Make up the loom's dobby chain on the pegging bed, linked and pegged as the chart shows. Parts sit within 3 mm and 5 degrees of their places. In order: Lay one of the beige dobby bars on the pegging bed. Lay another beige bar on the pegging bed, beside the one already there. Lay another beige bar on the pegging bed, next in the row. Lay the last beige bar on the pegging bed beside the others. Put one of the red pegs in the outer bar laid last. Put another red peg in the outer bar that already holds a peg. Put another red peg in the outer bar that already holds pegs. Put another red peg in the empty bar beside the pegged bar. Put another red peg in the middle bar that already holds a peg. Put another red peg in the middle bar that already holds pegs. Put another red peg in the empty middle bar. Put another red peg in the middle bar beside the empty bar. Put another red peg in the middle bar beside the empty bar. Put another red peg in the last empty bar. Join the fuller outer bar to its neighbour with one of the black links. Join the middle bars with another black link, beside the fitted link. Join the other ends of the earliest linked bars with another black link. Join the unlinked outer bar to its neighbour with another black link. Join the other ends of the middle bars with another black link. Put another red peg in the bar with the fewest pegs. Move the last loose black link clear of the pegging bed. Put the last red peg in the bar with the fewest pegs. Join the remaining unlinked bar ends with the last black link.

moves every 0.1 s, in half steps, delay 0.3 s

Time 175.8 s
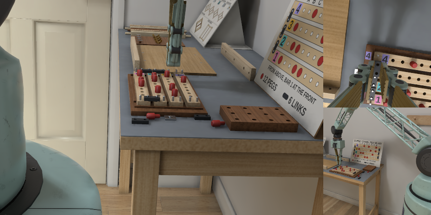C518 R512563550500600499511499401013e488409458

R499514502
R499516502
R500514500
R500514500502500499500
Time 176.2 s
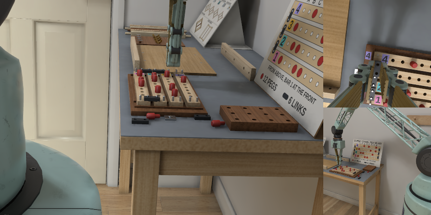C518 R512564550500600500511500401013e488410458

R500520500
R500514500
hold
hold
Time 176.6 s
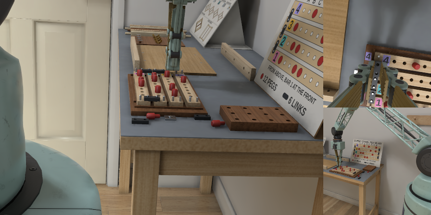C518 R512568550500600500511500401013e488412459

R500502500500500500510
R500502500500500500508
hold
hold
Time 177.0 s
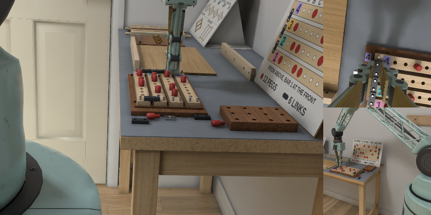C518 R512568550500600500511500401013e489412459

hold
hold
R500480500
R499464496
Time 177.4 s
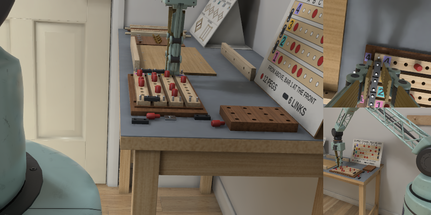C518 R512569550500600500511500401021e489412459

R492466473
R487484448
R482492422
R479492404498502501500
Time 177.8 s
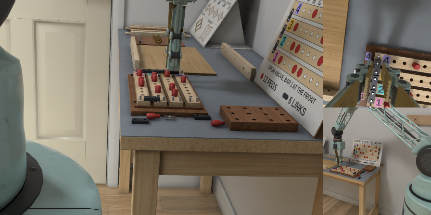C518 R512564549500600501511501401021e488407456

R477496396
R475498397
R475500399496502501500
R475498397
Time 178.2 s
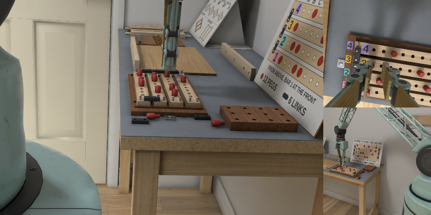C518 R507562531500600502511501401021e485394447

R476498395
R477500396
R477502398494502502500
R475500399
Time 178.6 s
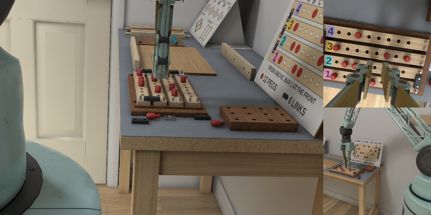C518 R502562508500600502510502401021e483382436

R475502397
R476506401496502501500
R480510416
R485510434
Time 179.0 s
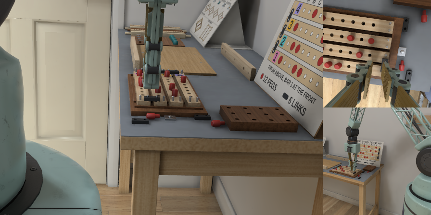C518 R497562486500600502509502400021e481374427

R492508465
R499504490
hold
hold
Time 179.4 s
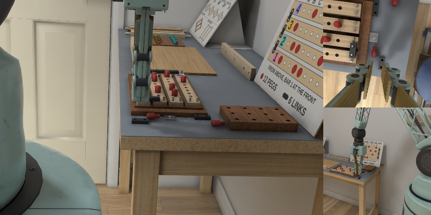C518 R493564469500600502508502400021e480370423

hold
hold
R500526500
R500548500
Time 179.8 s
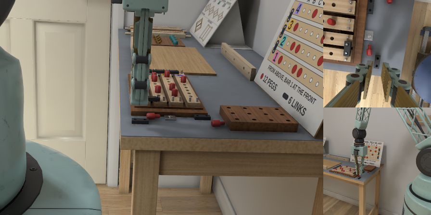C518 R493564468500600501508501400021e481371424

R501550502
R499532498
R500520500
R500512500
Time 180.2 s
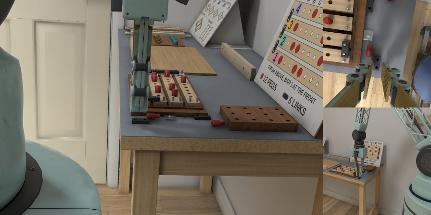C518 R493571469500600500508500400021e482376430

hold
hold
hold
R500500500500500500479
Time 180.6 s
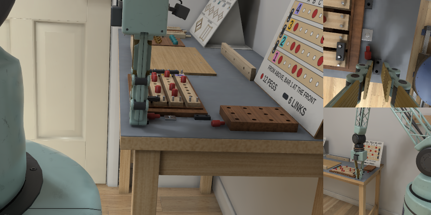C518 R493575468500600500508500400021e483378432

hold
hold
hold
hold
hold
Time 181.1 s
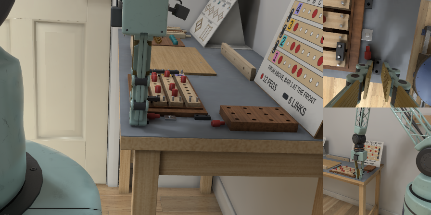C518 R493575468500600500508500400014e483378432

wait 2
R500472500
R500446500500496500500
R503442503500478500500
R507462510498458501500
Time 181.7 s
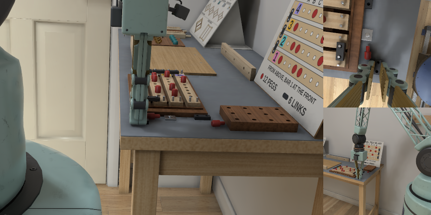C518 R493574468500600500508500400013e482377431

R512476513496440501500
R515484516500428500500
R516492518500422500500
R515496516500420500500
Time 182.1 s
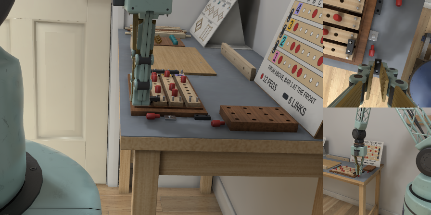C518 R494564470500600500531500405013e481371424

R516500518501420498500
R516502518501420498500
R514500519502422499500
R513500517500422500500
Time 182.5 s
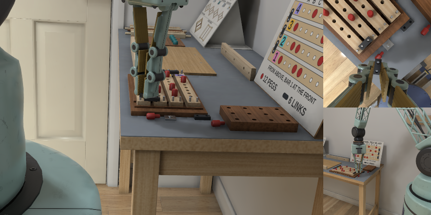C518 R497562474499600499579500439014e483372424

R515500516502422499500
R516500518502420499500
R516498518501420498500
R515500516501422498500
